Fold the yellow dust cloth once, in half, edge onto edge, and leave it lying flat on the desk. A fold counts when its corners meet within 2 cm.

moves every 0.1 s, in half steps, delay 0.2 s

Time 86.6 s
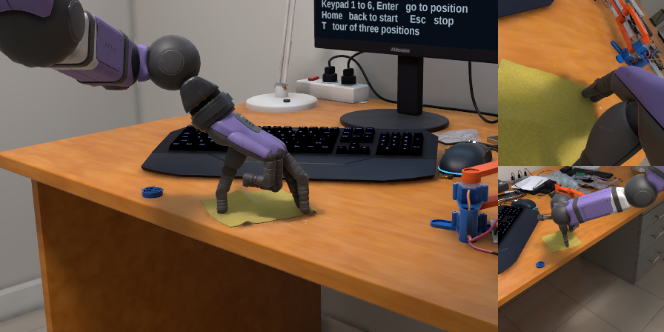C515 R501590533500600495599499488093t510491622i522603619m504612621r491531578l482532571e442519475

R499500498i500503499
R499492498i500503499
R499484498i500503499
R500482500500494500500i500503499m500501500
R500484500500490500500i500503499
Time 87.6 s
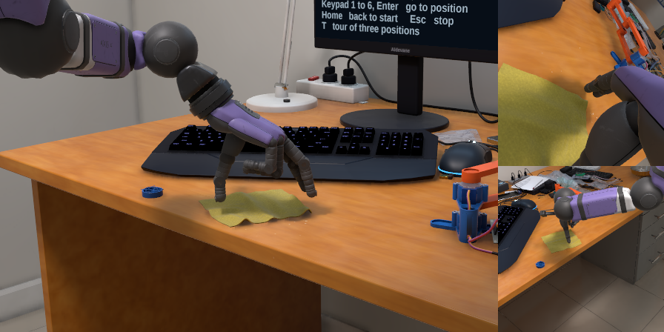C515 R501585533501600495600499497093t511490622i522612615m504619619r491531578l482532571e442522471

R500500500t504501500i501497501m502488503
R499500503500496500500t504510500i501481507m502476503
R497498507500490500500t503511500i501480507m502477502
R495500508503484501500t501511500
R495500512503480501500t501511500i500494502m500487500
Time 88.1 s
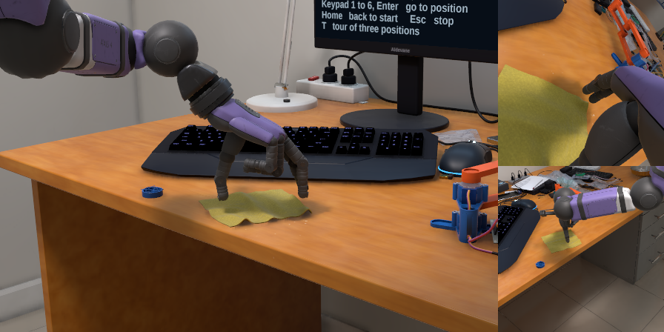C515 R501585533501600495600499500084t514499622i523599620m506598623r491531578l482532571e442522470

R494500510503478501500t500511500i500489502m500487501
R495500515504478502500t500509500i500484501m500488500
R495504512504478502500t500506500i500486501m500495500
R495504512504478500500t500505500i500492500m500495500
R494504510504480500500t500505500i500499500m500496500
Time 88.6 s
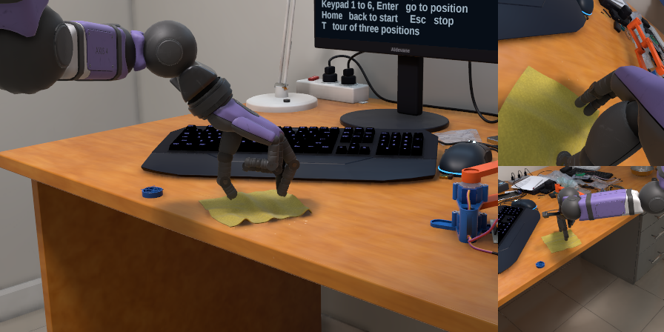C515 R499585537500600498598500520052t515513622i523579623m506580623r491531578l482532571e441525463

R495502508503484501500t500504500i500499500
R497500507501490502500t500499499i500497499m500498499r500500499l501500500
Rt500495500i500499500m500499500
Rt500499500i500499500
Rt501507499i500497500m500497500r500499498l500500499
